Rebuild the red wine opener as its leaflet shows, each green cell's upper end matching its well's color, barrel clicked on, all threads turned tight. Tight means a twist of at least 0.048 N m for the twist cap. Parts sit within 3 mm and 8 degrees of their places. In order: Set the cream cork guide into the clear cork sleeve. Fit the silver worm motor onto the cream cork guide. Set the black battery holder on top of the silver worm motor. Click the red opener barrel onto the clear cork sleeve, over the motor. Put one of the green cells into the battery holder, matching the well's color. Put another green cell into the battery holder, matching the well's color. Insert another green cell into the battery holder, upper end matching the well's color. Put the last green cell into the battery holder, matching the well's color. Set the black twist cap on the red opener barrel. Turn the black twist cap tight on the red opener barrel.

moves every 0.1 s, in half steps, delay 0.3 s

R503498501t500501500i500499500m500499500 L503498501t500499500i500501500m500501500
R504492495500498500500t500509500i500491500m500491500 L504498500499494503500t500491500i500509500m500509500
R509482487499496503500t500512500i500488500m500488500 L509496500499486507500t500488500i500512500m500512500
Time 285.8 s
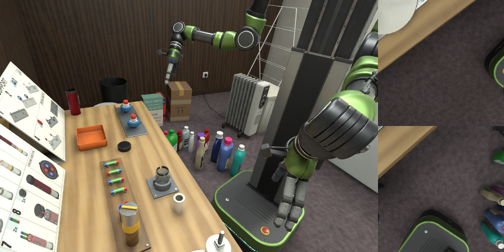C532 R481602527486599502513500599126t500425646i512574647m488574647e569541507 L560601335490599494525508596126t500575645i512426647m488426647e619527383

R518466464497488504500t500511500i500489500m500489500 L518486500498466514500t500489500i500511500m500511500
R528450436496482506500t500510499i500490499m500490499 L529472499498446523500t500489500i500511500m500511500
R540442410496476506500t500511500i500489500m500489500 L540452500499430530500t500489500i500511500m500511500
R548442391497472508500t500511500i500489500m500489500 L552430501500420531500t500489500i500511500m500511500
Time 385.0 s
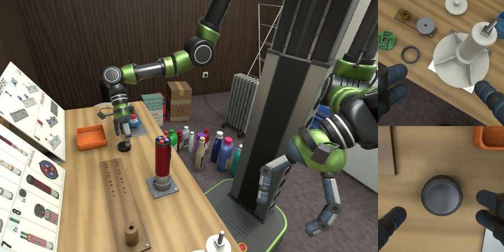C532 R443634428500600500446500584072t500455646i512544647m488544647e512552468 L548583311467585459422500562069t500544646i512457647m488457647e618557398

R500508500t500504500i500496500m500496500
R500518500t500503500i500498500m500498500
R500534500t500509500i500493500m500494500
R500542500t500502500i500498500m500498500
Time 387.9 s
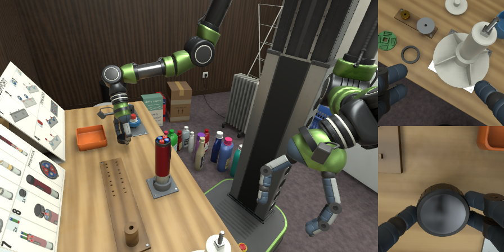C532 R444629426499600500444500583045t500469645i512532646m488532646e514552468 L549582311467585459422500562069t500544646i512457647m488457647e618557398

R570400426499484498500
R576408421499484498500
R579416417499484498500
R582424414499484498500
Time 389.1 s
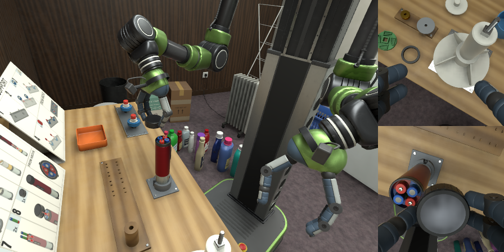C532 R479586389499600500424499565045t500469645i512532646m488532646e525553459 L549583311467585459422500562069t500544646i512457647m488457647e618557398

hold
hold
hold
R501502502
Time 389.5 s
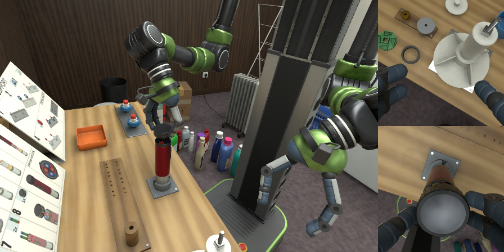C532 R487589380500600500421500562045t500469645i512532646m488532646e526553456 L549583311467585459422500562069t500544646i512457647m488457647e618557398

R502506499
R502512499
R503516501
R503518501
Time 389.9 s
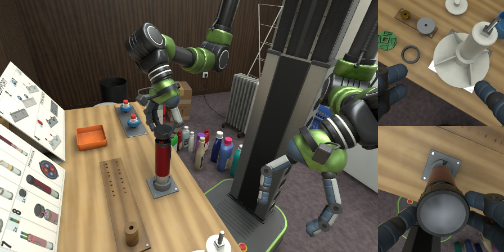C532 R487589380500600500421500562045t500469645i512532646m488532646e526553457 L549583311467585459422500562069t500544646i512457647m488457647e618557398

R503516501
R501514502
R501512502
R501512502
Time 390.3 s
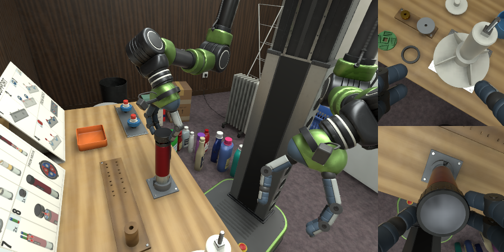C532 R487592379500600500421500562045t500469645i512532646m488532646e526553457 L549583311467585459422500562069t500544646i512457647m488457647e618557398

R501510502
R501508502
R501506502
hold
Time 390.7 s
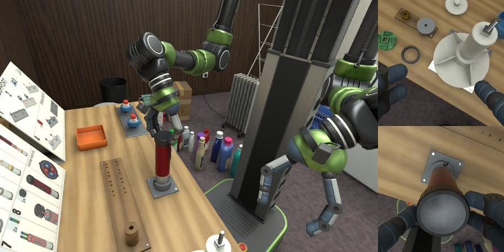C532 R487595379500600500421500562045t500469645i512532646m488532646e526553457 L549583311467585459422500562069t500544646i512457647m488457647e618557398

hold
hold
hold
hold
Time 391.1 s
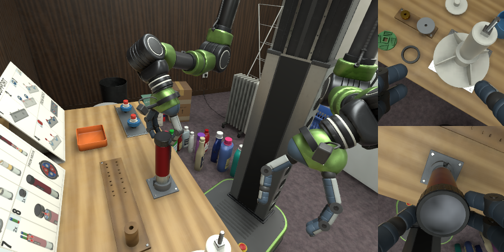C532 R487595379500600500421500562045t500469645i512532646m488531646e526553457 L549582311467585459422500562069t500544646i512457647m488457647e618557398

hold
R501504502499544498500
R501504502499590498500
R501504502497626499500
R501504502498636501500
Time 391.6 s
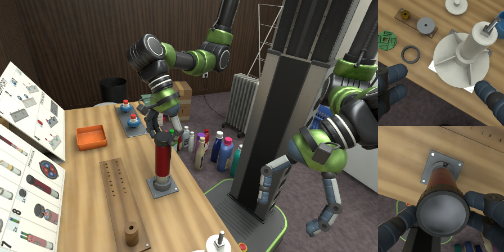C532 R487595379499600500422500562045t500469645i512532646m488531646e526553457 L549583311467585459422500562069t500544646i512457647m488457647e618557398

R499504503498638501500
R500504500497630499500t500511498i500490498m500490498
R500504500496592500500t500504500i500496500m500496500
Rt500499500i500501500m500501500
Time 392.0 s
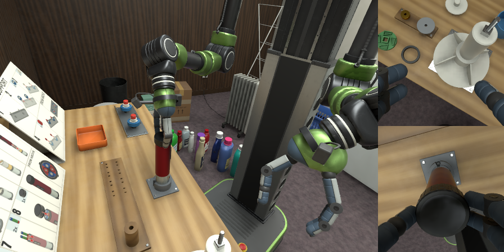C532 R487595379500600501480499598045t500469645i512532646m488531646e533556464 L549582311467585459422500562069t500544646i512457647m488457647e618557398

R501502502498516501500t500498500i500502500m500502500
Rt500497500i500503500m500503500
Rt500497500i500504500m500504500
Rt500497500
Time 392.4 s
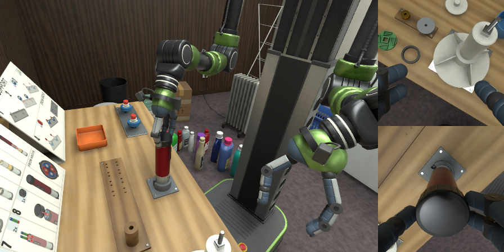C532 R487595379500600500529500596047t500468645i512532646m488532646e537556468 L549582311467585459422500562069t500544646i512457647m488457647e618557398

Ri500502500m500502500
R501498502500494500500t500498500
R501500502500456500500t500498500
R501500502500412500500
R501500502500378500500
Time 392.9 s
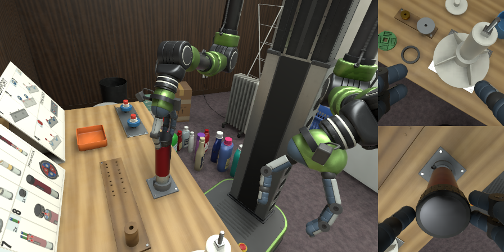C532 R487596379500600499530501595055t500464645i512537646m488536646e537556469 L549583311467585459422500562069t500544646i512457647m488457647e618557398

R503498501500366500500
R503498501498362501500
R503496501498370501500
R501498502497408499500
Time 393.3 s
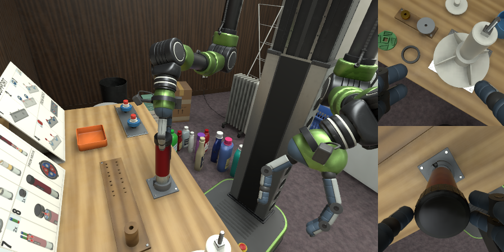C532 R487596380500600500491500600057t500462645i512537646m488536646e534556466 L549582311467585459422500562069t500544646i512457647m488457647e618557398

R501498502499452498500
hold
Rt500504500i500496500m500496500
R501498502t500505500i500495500m500495500
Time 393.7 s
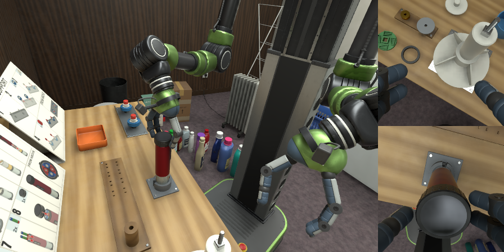C532 R487596379499600499425500566057t500462645i512537646m488536646e527554459 L549583311467585459422500562069t500544646i512457647m488457647e618557398

hold
Rt500505500i500495500m500495500
Rt500504500i500495500m500495500
Rt500503500i500498500m500498500
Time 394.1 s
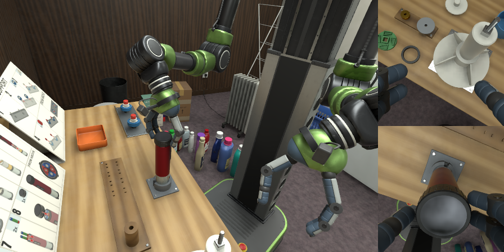C532 R487596380500600499421501561052t500465645i512534646m488534646e527554458 L549582311467585459422500562069t500544646i512457647m488457647e618557398

Rt500509498i500494499m500494499
Rt500515496i500489498m500489498
R501498502500508500500t500516496i500488497m500488497
R501498502500546500500t500516496i500486497m500486497
R500500500500588500500
R501500502500622500500m500486497
R501498502498634501500
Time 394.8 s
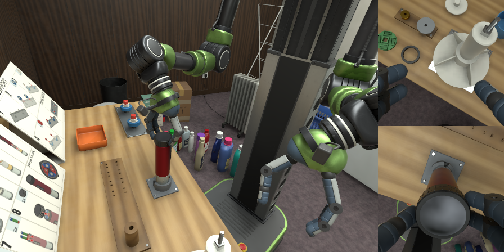C532 R487596379500600500422500562045t500469645i512532646m488532647e527554458 L549582311467585459422500562069t500544646i512457647m488457647e618557398

R499500503498636501500
R498500501498628501500t500512497i500490498m500489498
R499498498498590501500t500504499i500496499m500496499
R500498500498548501500t500499500i500501500m500501500
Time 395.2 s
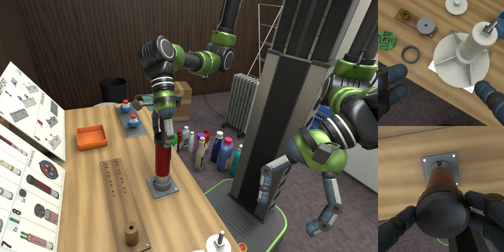C532 R487596380500600501471500596045t500469645i512532646m488531647e533556464 L549582311467585459422500562069t500544646i512457647m488457647e618557398

Rt500498500i500502500m500502500
Rt500497500i500503500m500503500
Rt500496500i500504500m500504500
Rt500497500
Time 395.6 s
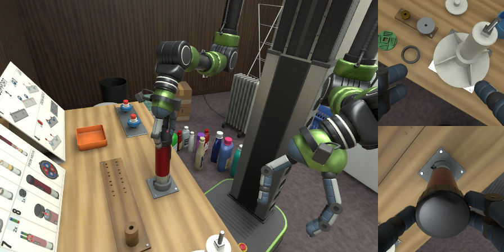C532 R487596379500600500529500596047t500468645i512533646m488532647e537556468 L549583311467585459422500562069t500544646i512457647m488457647e618557398

hold
R503500501500492500500t500498500
R503500501500454500500t500498501
R504500503500412500500
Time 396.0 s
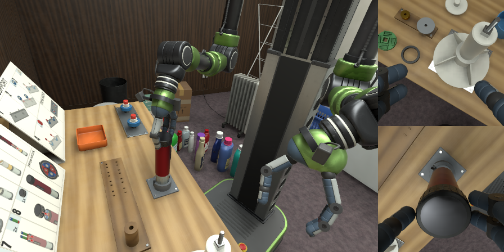C532 R487596379500600499531501595055t500464645i512537646m488536647e537556469 L549582311467585459422500562069t500544646i512457647m488457647e618557398

R501498502500380500500
R501498502500366500500
R501498502498362501500
R501498502497370499500
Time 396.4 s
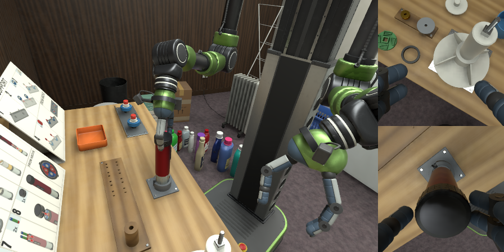C532 R487596379500600500509500600058t500462645i512537646m488537647e536556468 L549582311467585459422500562069t500544646i512457647m488457647e618557398

R503498501499408498500
R501496502499452498500
R501498502
R501498502t500504500i500496500m500496500
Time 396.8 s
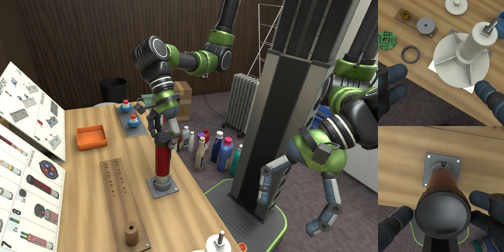C532 R487596380500600499429500571058t500462646i512537646m488537647e529554460 L549583311467585459422500562069t500544646i512457647m488457647e618557398

Rt500505500i500495500m500495500
Rt500505500m500495500
Rt500505500i500495500m500495500
Rt500505500i500495500m500499500
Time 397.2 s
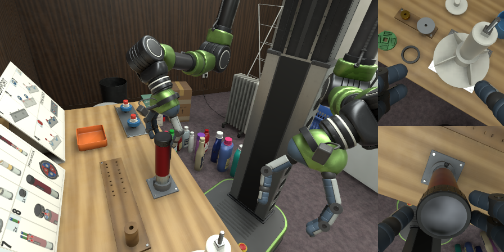C532 R487596379500600499421501561055t500464646i512536646m488535647e527554458 L549582311467585459422500562069t500544646i512457647m488457647e618557398

Rt500501500i500499500
Rt500507498i500496499m500495499
Rt500513496i500491498m500489498
R501498502500508500500t500517495i500487497m500486497
R501498502501546502500t500515496i500487497m500486497
R500500500500588500500t500515496i500486497m500485497
R501500502500622500500
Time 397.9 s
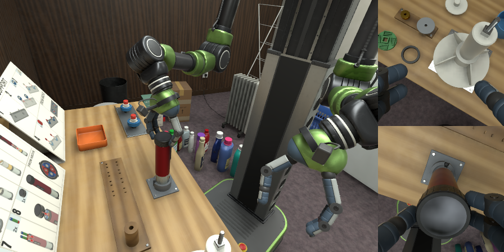C532 R487596379500600499421501561046t500470645i512532646m488533647e527553457 L549583311467585459422500562069t500544646i512457647m488457647e618557398

R501498502498634501500
R499498503498636501500
R500498500498628501500t500511497i500490498m500489498
R500498500498590501500t500504499i500496499m500496499
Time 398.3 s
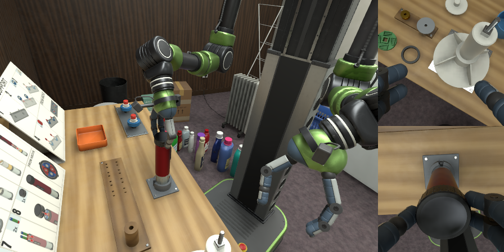C532 R487596379500600501461500592045t500470645i512532646m488532647e531555462 L549582311467585459422500562069t500544646i512457647m488457647e618557398

R500498500498548501500t500499500i500501500m500501500
Rt500498500i500502500m500502500
Rt500497500i500503500m500503500
Rt500496500i500504500m500504500
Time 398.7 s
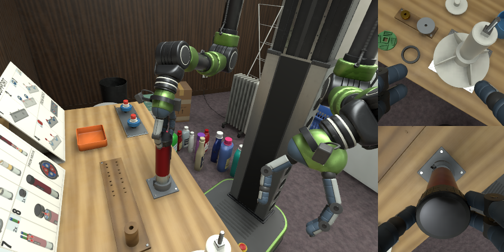C532 R487596379500600500524500597046t500469645i512532646m488532647e537556468 L549582311467585459422500562069t500544646i512457647m488457647e618557398

Rt500497500i500504500
Rt500497500i500502500m500502500
R503500501500492500500
R503500501500456500500t500498500
R504500503500412500500
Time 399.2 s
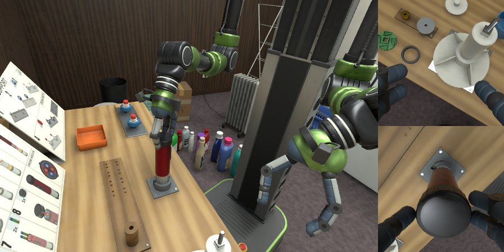C532 R487596379500600500531500595055t500465645i512537646m488537647e537556469 L549582311467585459422500562069t500544646i512457647m488457647e618557398

R501498502500378500500t500499501
R501498502500366500500
R500498500498362501500
R501498502497370499500
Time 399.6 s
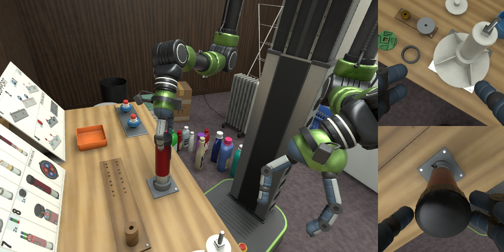C532 R487596379500600500500500600057t500463645i512537646m488537647e536556468 L549582311467585459422500562069t500544646i512457647m488457647e618557398

R503498501497408499500
R501498502499452498500
hold
Rt500504500i500496500m500496500
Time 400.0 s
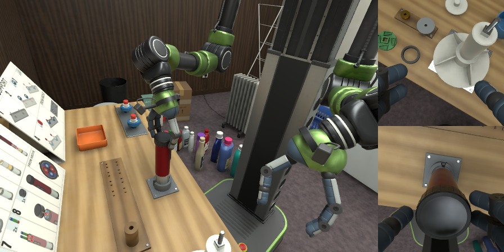C532 R487597379499600500429500571058t500462646i512537646m488537647e529554460 L549583311467585459422500562069t500544646i512457647m488457647e618557398

Rt500505500i500495500m500495500
R501498502t500505500m500495500
Rt500505500i500495500m500495500
Rt500505500i500495500m500495500
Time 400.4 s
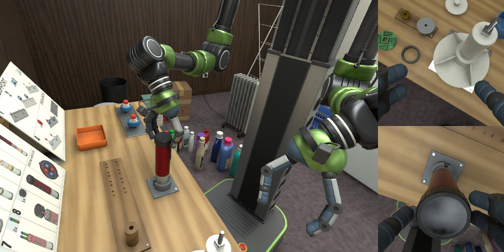C532 R487596379500600499421501561055t500464646i512536646m488536647e527554458 L549582311467585459422500562069t500544646i512457647m488457647e618557398

Rt500501500i500500501m500499500
Rt500507498i500496499m500495499
Rt500513496i500491498m500490498
Rt500517495i500487497m500486497
Ri500487497
Rt500516496i500486497m500485497
hold
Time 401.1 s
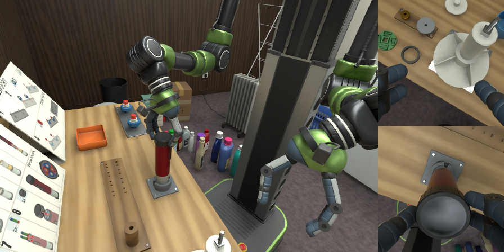C532 R487596379500600500421500561045t500470645i512532647m488533647e527553458 L549583311467585459422500562069t500544646i512457647m488457647e618557398

hold
R501498502500538500500
R501498502500576500500
R501498502500606500500
R501498502498610501500
R500498500498598501500
R500498500498582501500
